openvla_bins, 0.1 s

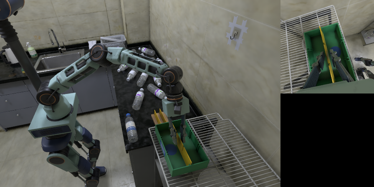R 167 195 714, 15 95 27, -97 19 -13, 24. Base. Camera 941, -6 -76 -65

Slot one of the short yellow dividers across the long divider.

127 122 126 128 128 128 44 128 128 128
